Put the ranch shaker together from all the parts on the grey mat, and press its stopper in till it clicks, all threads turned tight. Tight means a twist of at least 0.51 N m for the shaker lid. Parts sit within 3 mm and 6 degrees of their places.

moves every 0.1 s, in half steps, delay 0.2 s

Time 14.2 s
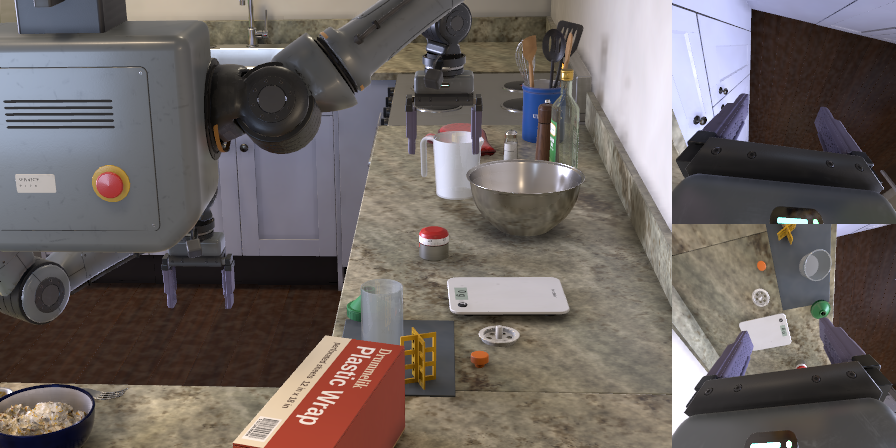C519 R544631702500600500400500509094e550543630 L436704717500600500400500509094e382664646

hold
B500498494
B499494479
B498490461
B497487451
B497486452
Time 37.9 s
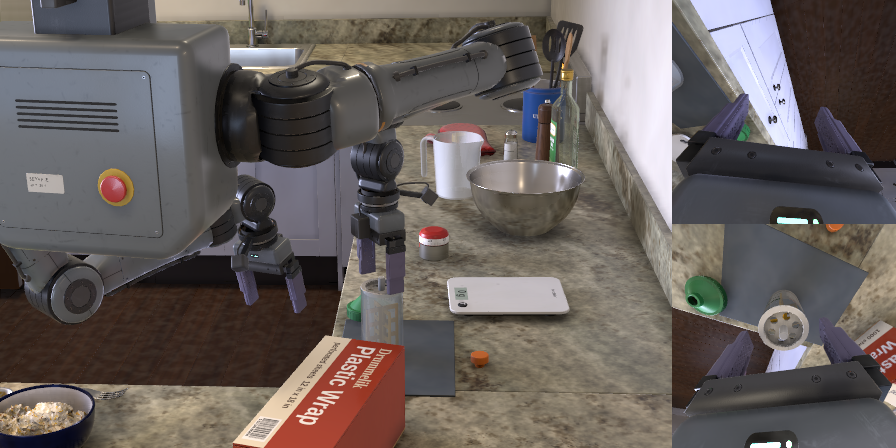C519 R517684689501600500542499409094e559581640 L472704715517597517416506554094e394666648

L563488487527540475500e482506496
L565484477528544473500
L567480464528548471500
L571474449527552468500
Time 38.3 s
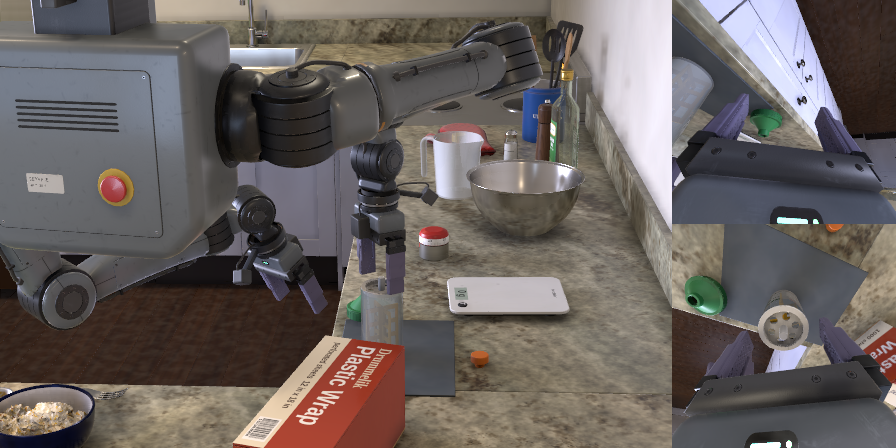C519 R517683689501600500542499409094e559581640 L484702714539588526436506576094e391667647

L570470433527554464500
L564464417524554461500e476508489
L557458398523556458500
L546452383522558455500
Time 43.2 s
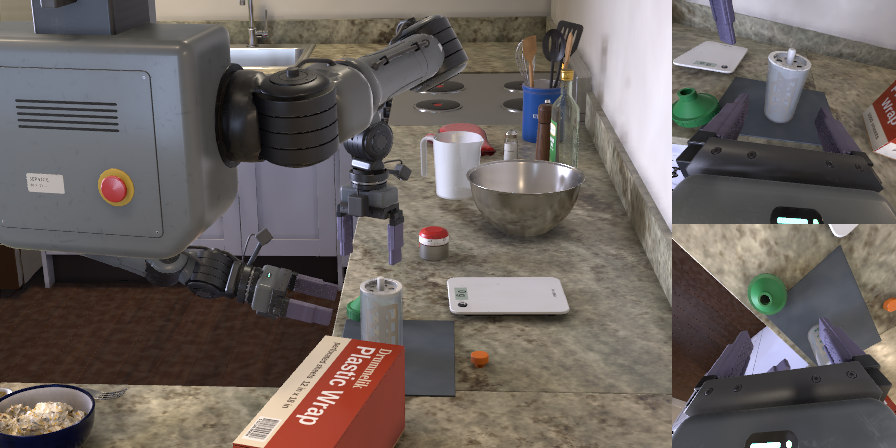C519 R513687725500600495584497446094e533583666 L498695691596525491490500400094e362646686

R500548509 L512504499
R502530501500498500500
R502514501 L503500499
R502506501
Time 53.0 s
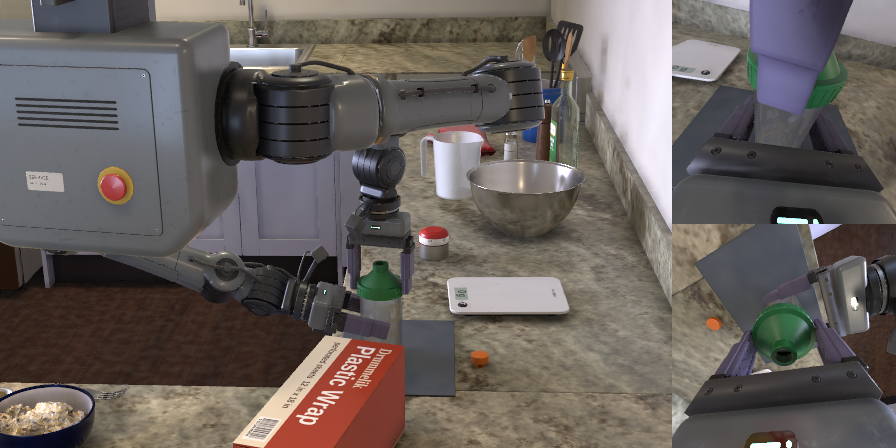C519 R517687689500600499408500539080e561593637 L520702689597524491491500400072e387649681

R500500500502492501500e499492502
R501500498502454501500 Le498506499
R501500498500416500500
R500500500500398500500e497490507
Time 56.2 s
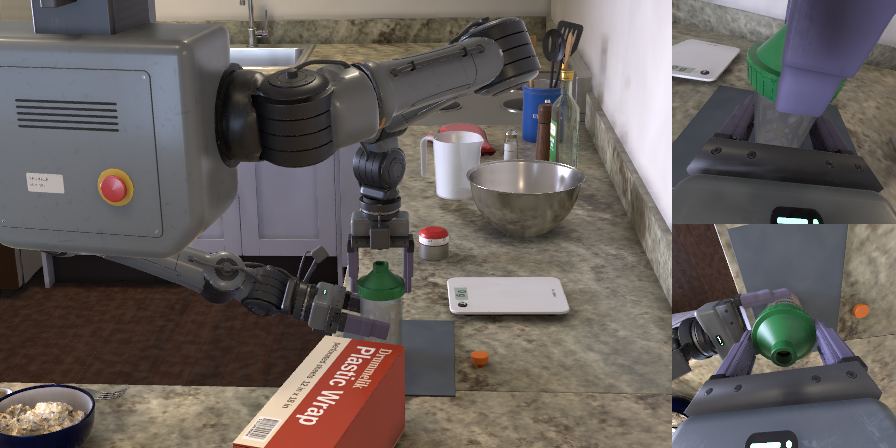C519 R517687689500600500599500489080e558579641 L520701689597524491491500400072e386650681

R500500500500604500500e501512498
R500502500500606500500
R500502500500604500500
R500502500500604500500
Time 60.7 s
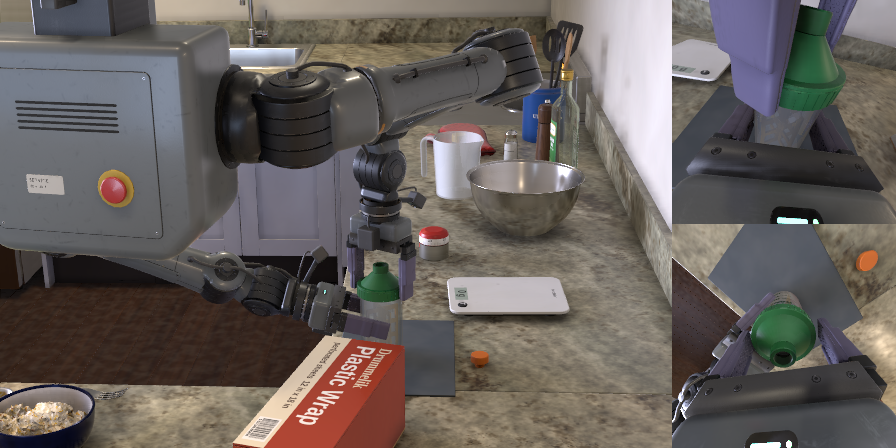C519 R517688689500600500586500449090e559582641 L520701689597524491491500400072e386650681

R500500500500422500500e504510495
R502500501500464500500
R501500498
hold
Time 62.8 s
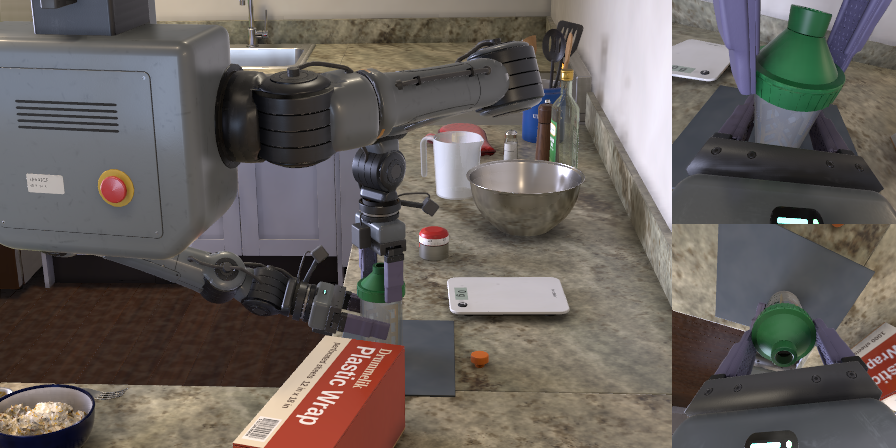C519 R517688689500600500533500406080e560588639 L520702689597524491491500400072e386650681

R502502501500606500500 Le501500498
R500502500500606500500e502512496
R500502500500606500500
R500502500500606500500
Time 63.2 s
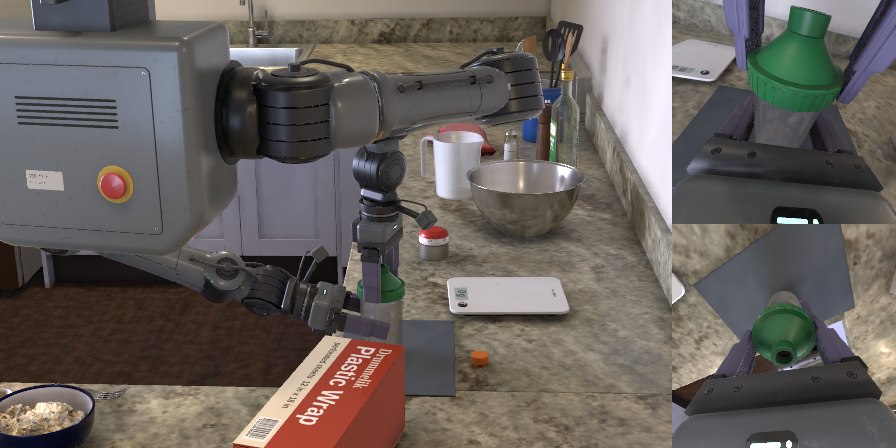C519 R517688689500600499464499407080e560591638 L520701689597524491491500400072e387649680

R500502500500606500500e500504500
R500502500501594498500e498490505
R500502500501574498500
R500502500500552500500
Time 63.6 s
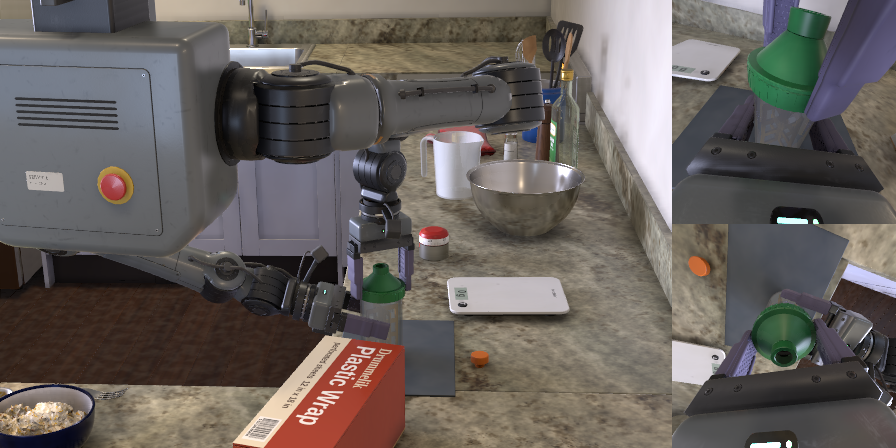C519 R517688689499600499404499472080e561593637 L520702689597524491491500400072e386650680

R502500501500538500500
R500500500500526500500
R500502500500520500500e498498504
R500500500500518500500
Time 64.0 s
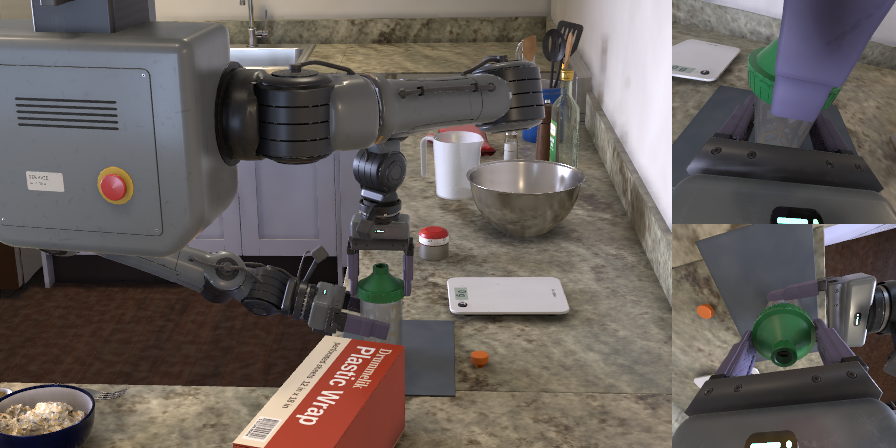C519 R517688689499600499401499514080e561593637 L520702689597524491490500400072e387649680

hold
R500500500 L504500500500494500504
hold
hold
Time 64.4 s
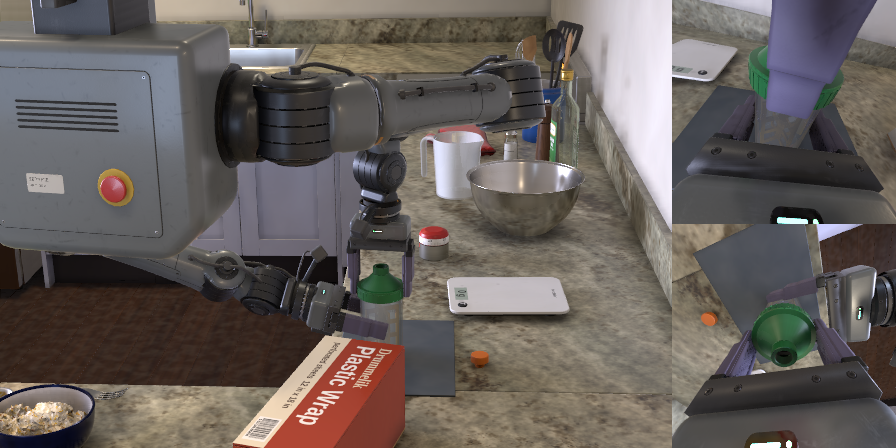C519 R517688689500600500402500522080e561593637 L520702689596524489489500401072e386649681

hold
hold
hold
R499500502500506500514 L504500502500494500523
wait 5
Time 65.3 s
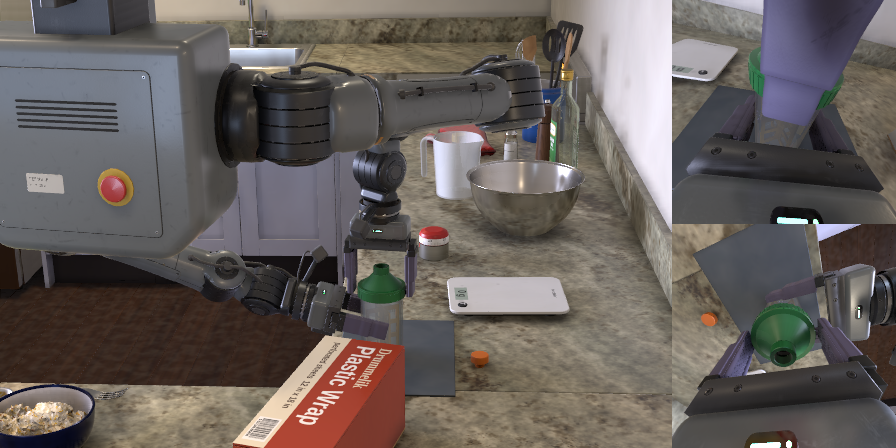C519 R517688689500600499403500523090e561593638 L520702689596524489489499401072e387649681

hold
hold
R500494500 L496498500
R500480500 L484496502
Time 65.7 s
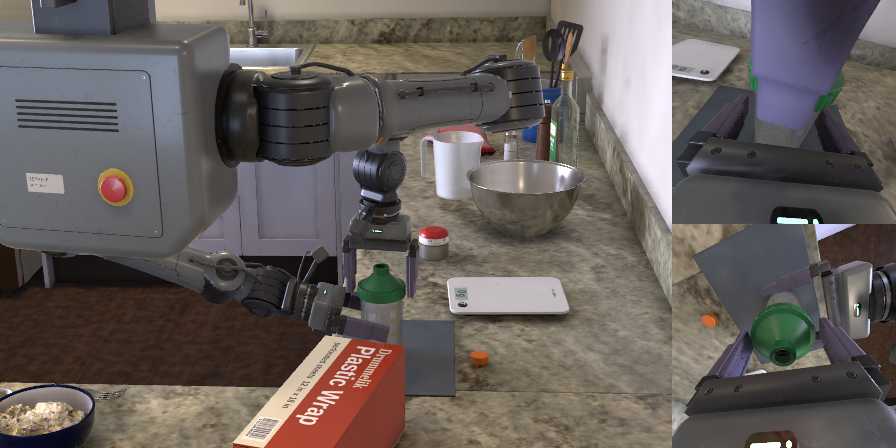C519 R517688689500600500403500525094e561593638 L520702689597524491491499400094e386650680

R500460500500500500460e503472497 L468492503
R500440500500500500460 L449488506
R508434497500500500460e505444489 L436484506
R523440493e510446478 L427482507
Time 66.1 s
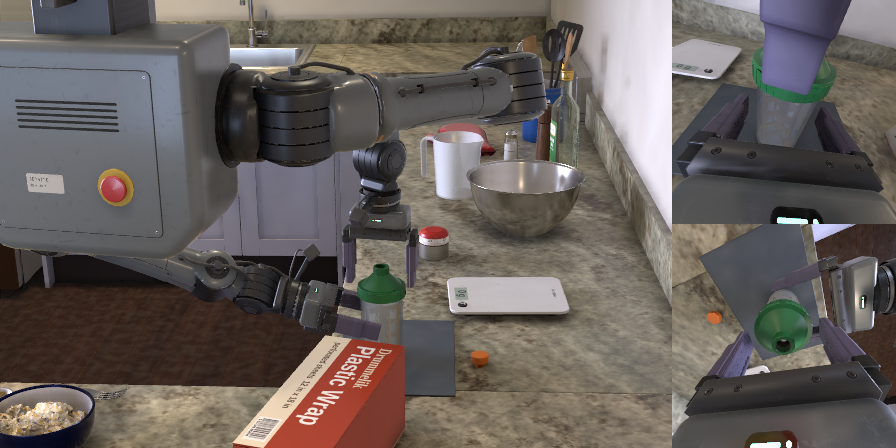C519 R517682689500600500403500525094e561590637 L515700689597524491491500400094e382650682

R549462485500502500467 L431484506
R574496476 L446486504
R595528468498502499500 L464490501
R604552468 L481496503
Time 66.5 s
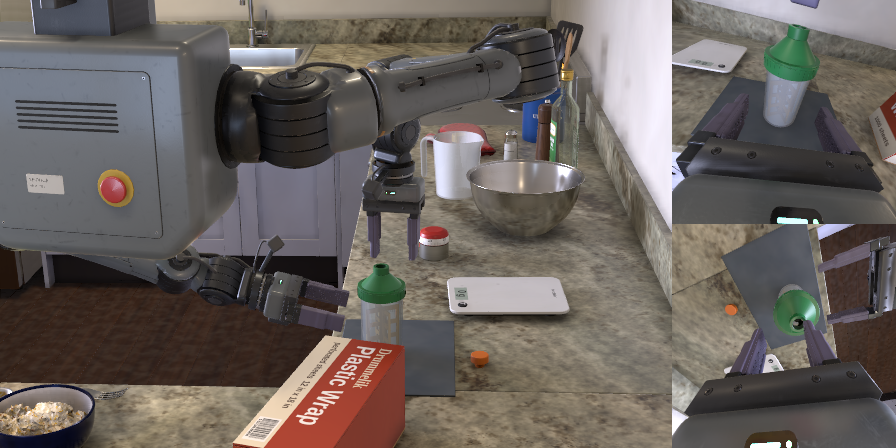C519 R525671687499600500403499525054e564581631 L500697691597524492491500400094e366648685

R600566468501504498500 L490498502
R587576471e514522458
R572584477500502500500
R553590484500502500500
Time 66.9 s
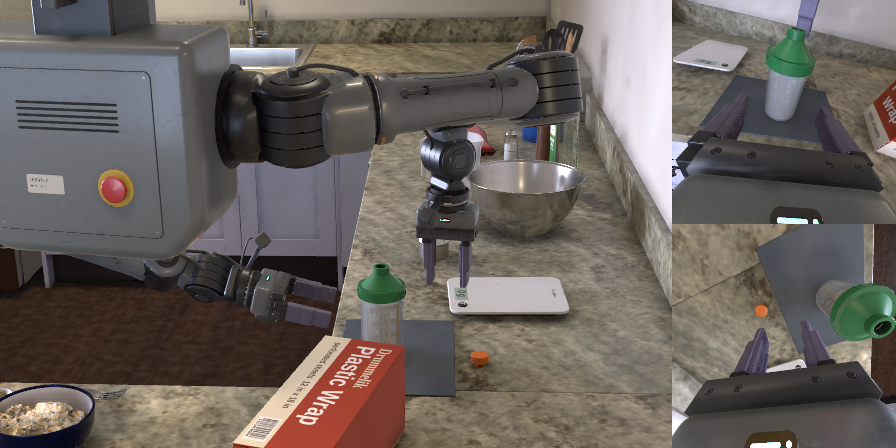C519 R544681681500600500404500527047e570586618 L496695691597524491491500400094e360647685

R533584491
R513566495
R504544500
R502526501
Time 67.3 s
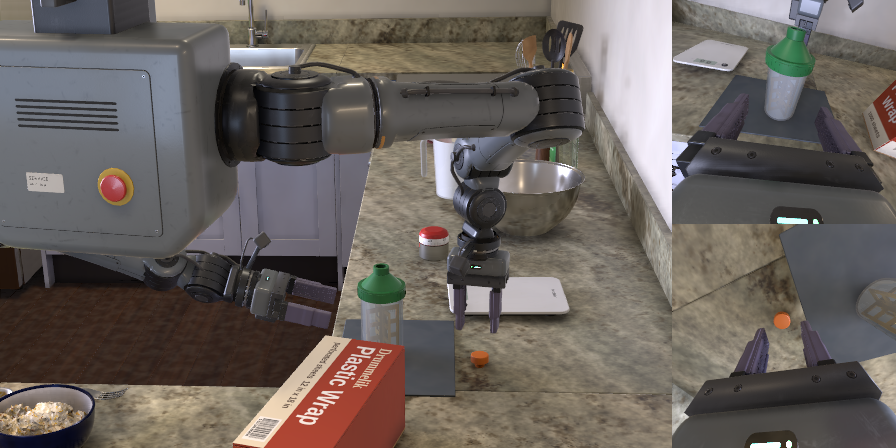C519 R556700677500600499404500528047e570592616 L496696691597524491491500400094e360647685

R500512500
hold
hold
R500500500
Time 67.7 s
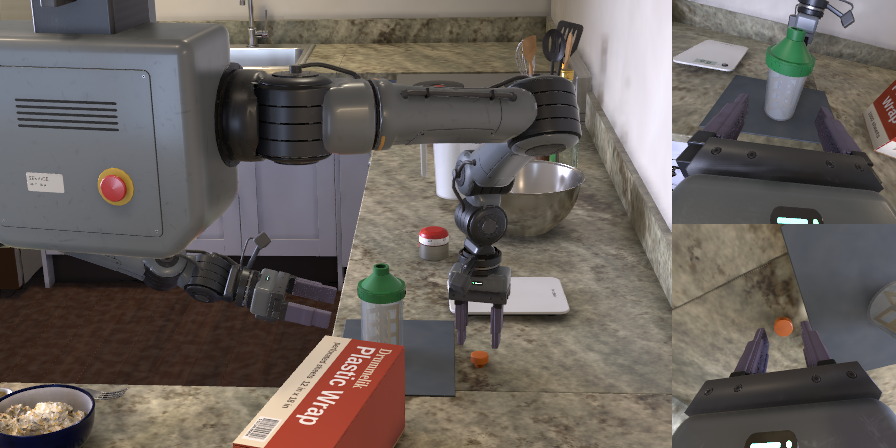C519 R557707677500600500404500528047e569595618 L496695691597524491491500400094e360647685

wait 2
R501510503
R504522506500498500500
R504534506500496500500
R501538503500498500460e491512525
R500530500500500500460e494508519
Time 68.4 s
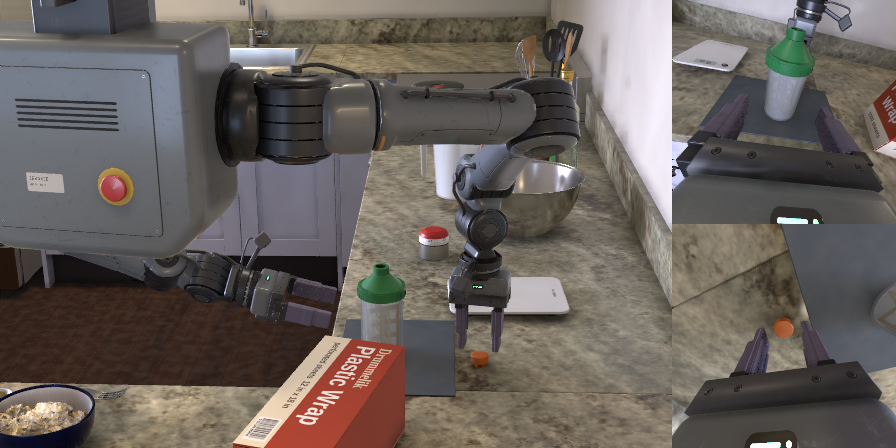C519 R558710677500600500404500528047e569596619 L496695691597524491491500400094e360647685

R501514503500500500460e497506507
R500504500500500500460
hold
hold
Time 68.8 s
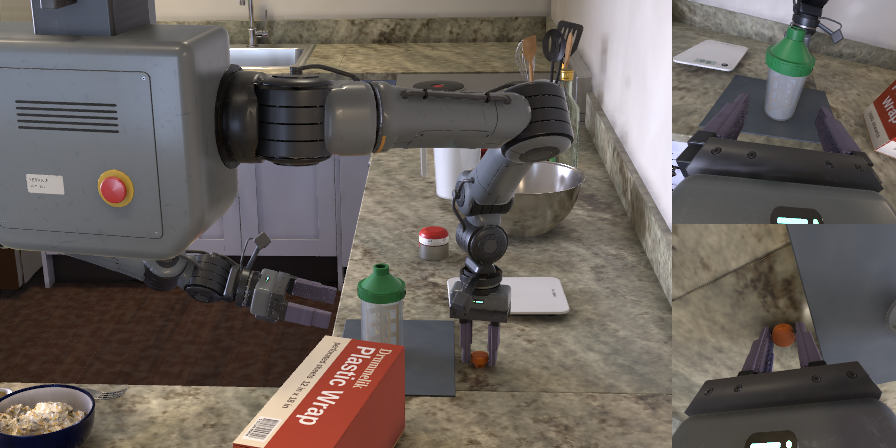C519 R558716678500600499404500527034e567599622 L496696691597524491491500400094e360647685

hold
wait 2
R500488500
R497472501500498500500
R484448506
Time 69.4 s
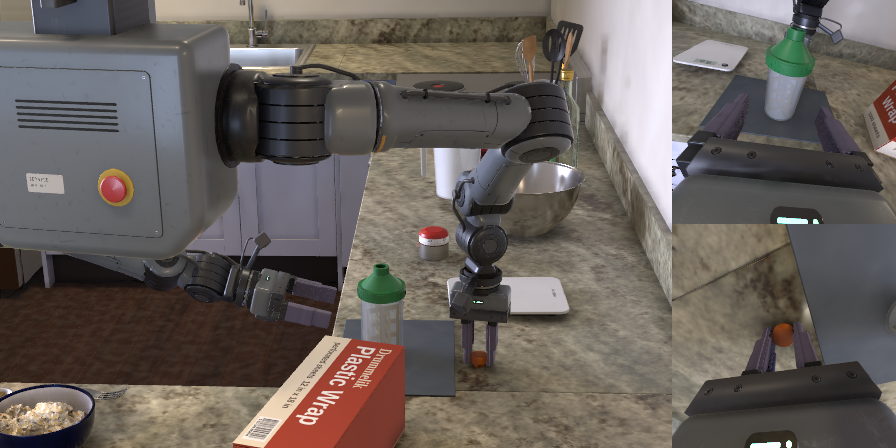C519 R558716678500600499404500527028e567599622 L496695691597524491491500400094e360647685

R466428511500496500500
R447414516500492500500
R432408520499488502500e499462513
R424408523499484502500e496460524
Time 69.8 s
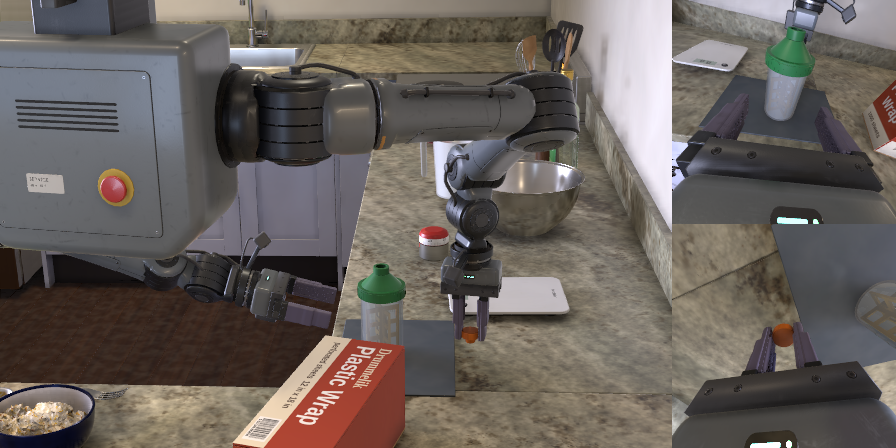C519 R552703679500600500403500525028e569594620 L496695691597524491491500400094e360647685

R419410523500482500500e486462531
R417412524500482500500
R418418522499480502500e478452545
R425432521499484502500e472444549
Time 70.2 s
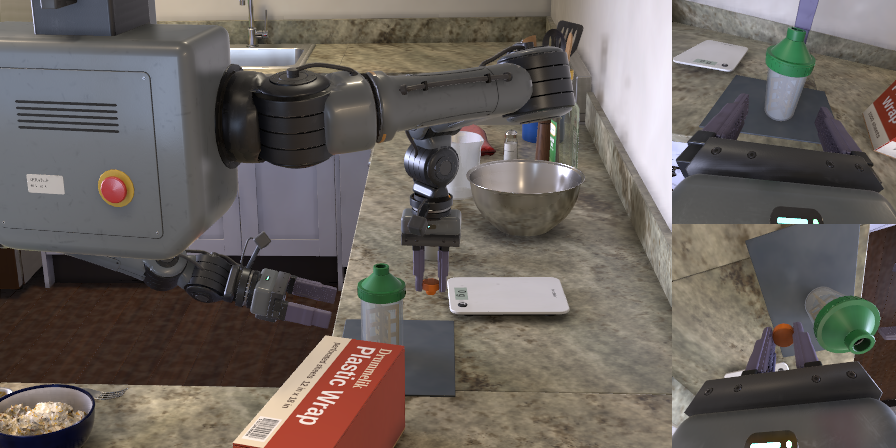C519 R538685684500600501401500514028e568586623 L496695691597524491491500400094e360647685

R436452520500490500500e471450544
R453482512500494500500e475470535
R471504507e485492524
R488514503
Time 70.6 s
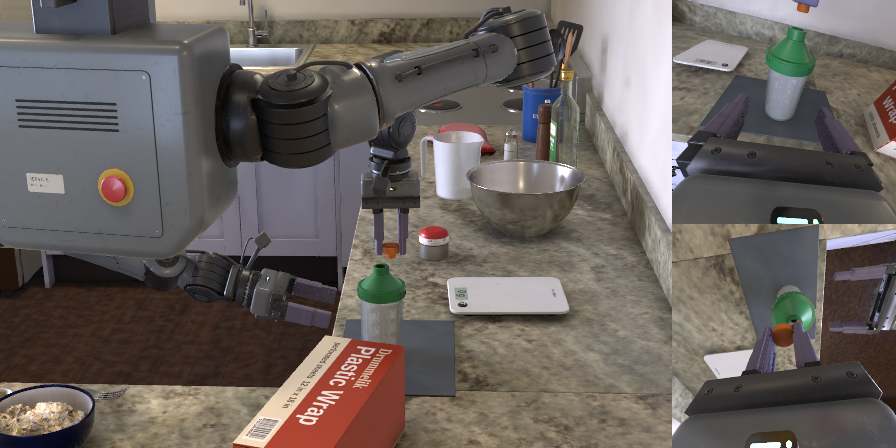C519 R520669689500600501400500502028e562575633 L496696691597524491491500400094e360647685

R497512503
R500508500
hold
hold
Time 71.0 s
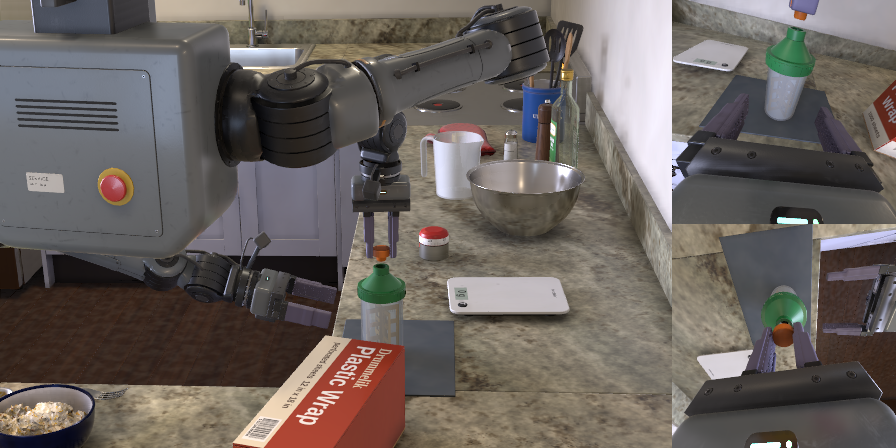C519 R517671689500600500400500501028e560575636 L496695691597524491491500400094e360647685

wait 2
R500502500
R500506500
R498510499
R498512499
R500512500
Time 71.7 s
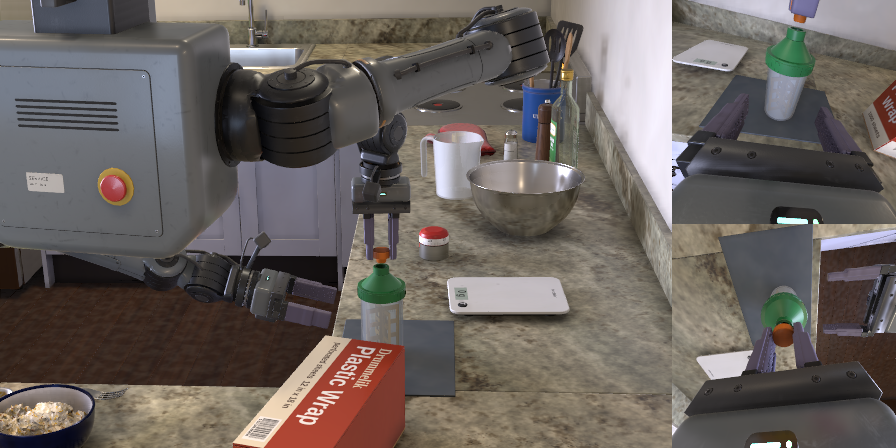C519 R517672689499600500400499501028e560575636 L496695691597524491491500400094e360647685

R502510501
R500510500
R500512500
R500512500
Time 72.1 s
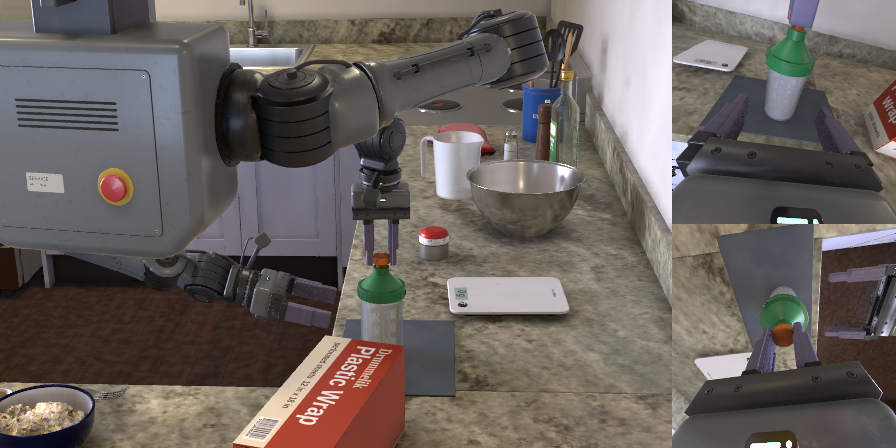C519 R517675689500600501400500501028e560576637 L496695691597524491491500400094e360647685

R500512500
R498514499
R498520499
R499522497500498500500
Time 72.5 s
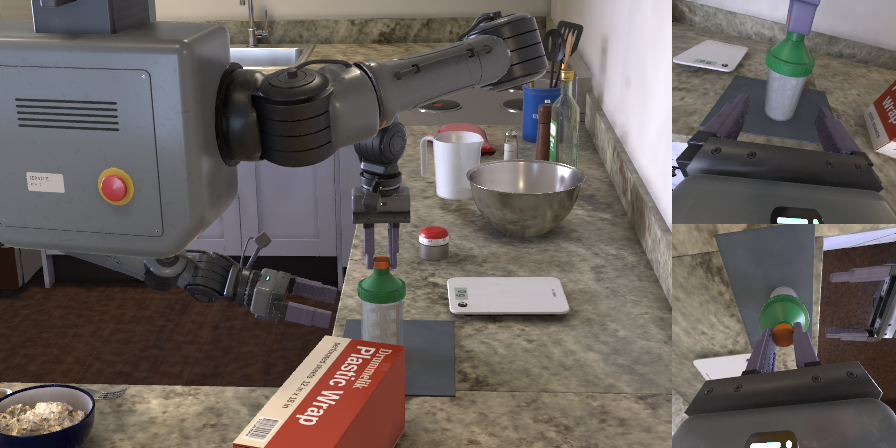C519 R517676689500600500400500501028e560577638 L496695691597524491491500400094e360647685

R499528497
R497532497
R496502498
hold
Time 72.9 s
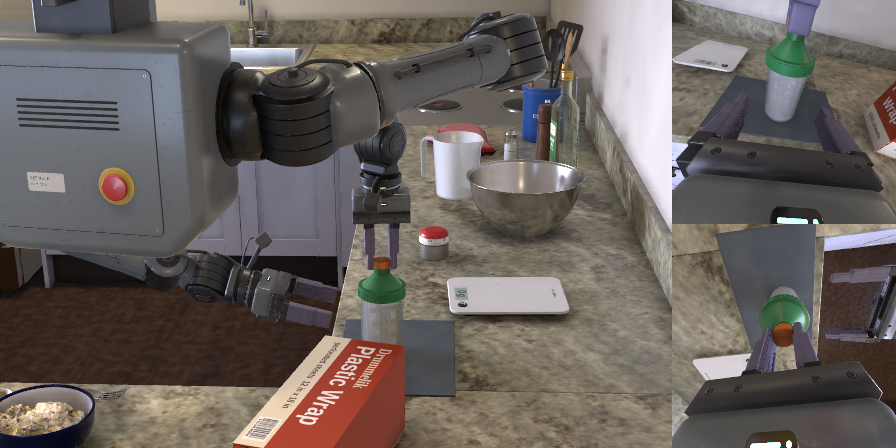C519 R518676690500600500400500501028e560578638 L497695691597524491491500400094e360647685

hold
hold
hold
hold
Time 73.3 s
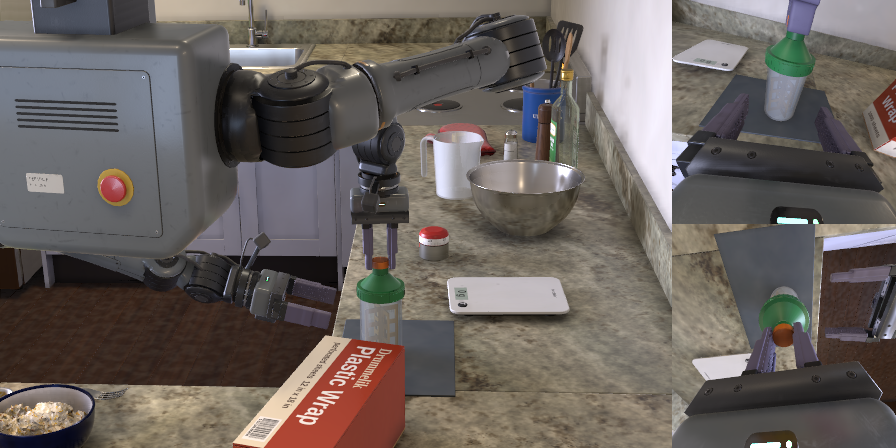C519 R517676690500600500400500500028e560578638 L496696691597524491491499400094e360647685

R500500500
hold
hold
hold
R500500500500500500512
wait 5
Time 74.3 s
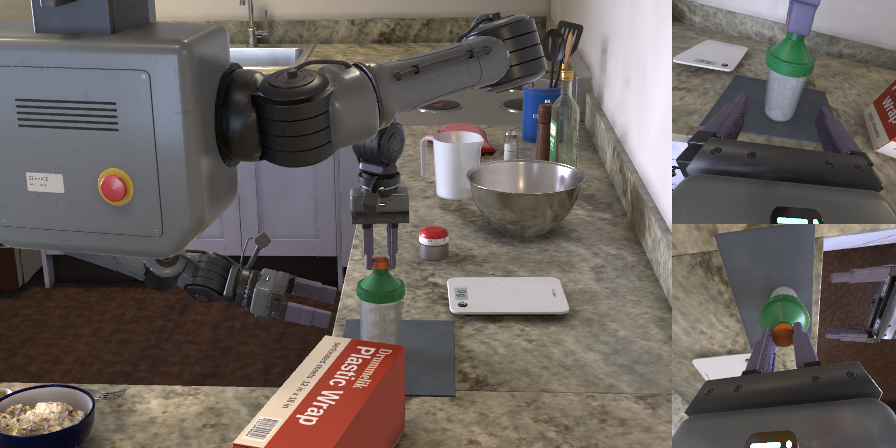C519 R517676690500600500400500501028e560578638 L496695691597524491491500400094e360647685

R500498500500500500540
R501488498500500500540
R500474496500500500540
R494450493
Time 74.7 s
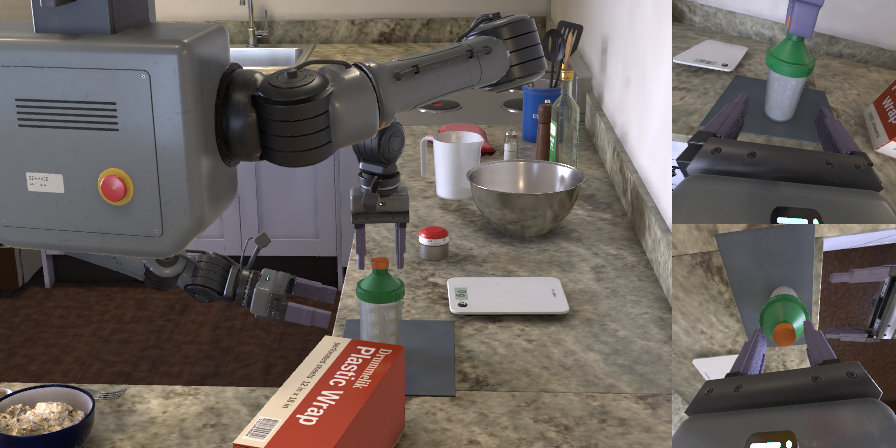C519 R517676689500600500400500501061e560578638 L496695691597524491491500400094e360647685

R490434489e499456487
R486436487e494444489
R486448487
R489466491
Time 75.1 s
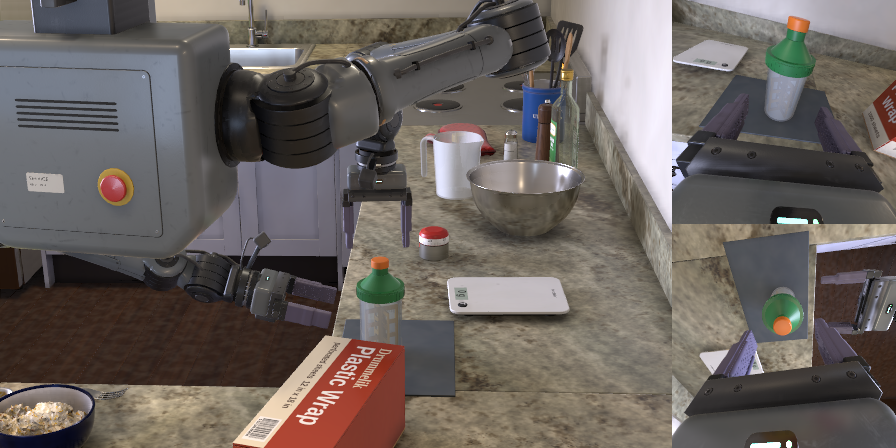C519 R516666688500600501400500501082e561572635 L496695691597524491491500400094e360647685

R495484496e497482497
R499494497e494480499
Re496484500
hold
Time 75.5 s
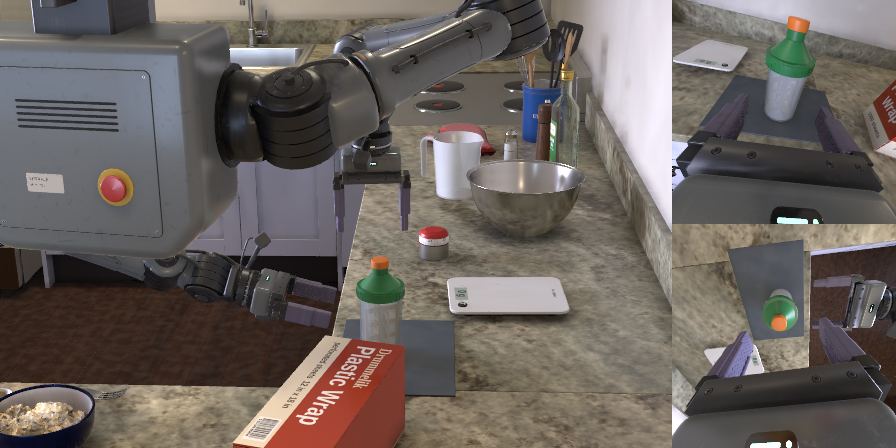C519 R514658686500600500400500501094e560565634 L496695691597524491491500400094e360647685

hold
R500500500
hold
hold
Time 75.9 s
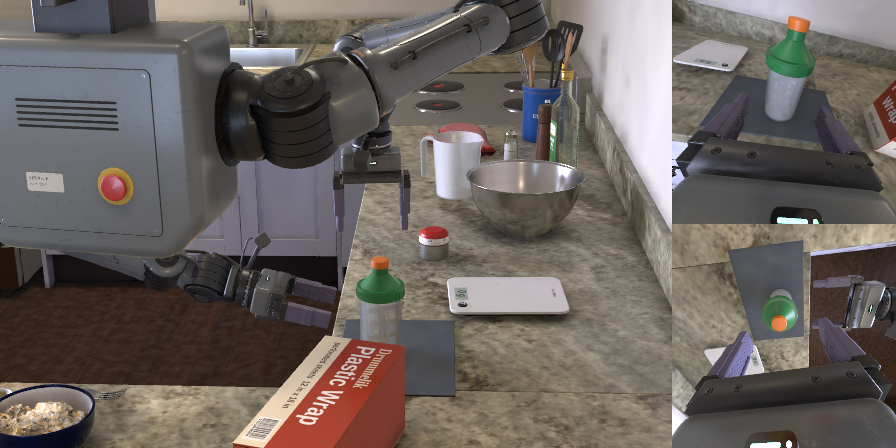C519 R514658686500600500400500501094e559563634 L496695691597524491491500400094e360647685

hold
hold
hold
hold
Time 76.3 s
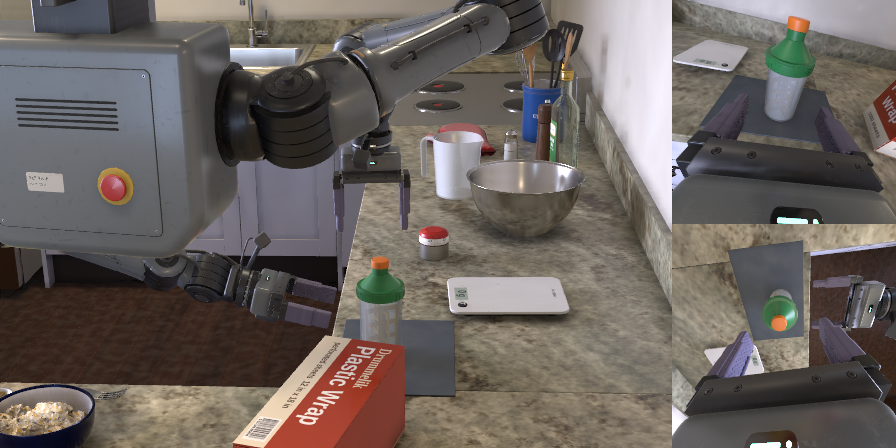C519 R514658686500600500400500501094e559563634 L496695691597524491491500400094e360647685

hold
hold
hold
hold
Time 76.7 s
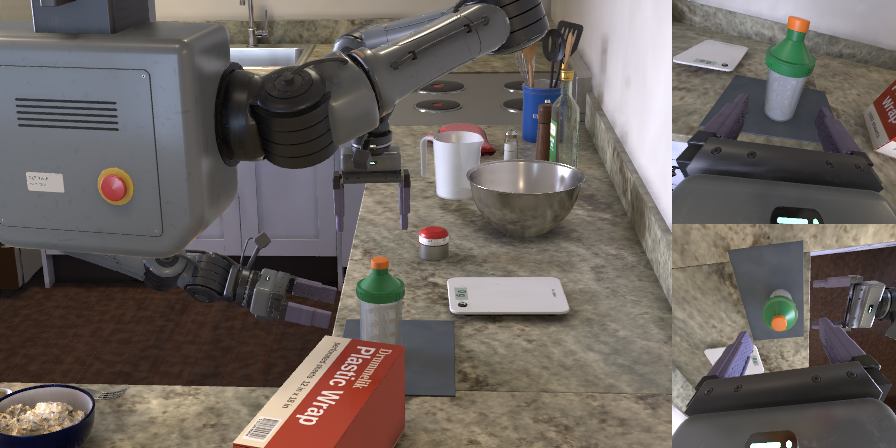C519 R514658686500600500400500501094e559563634 L496695691597524491491500400094e360647685

done
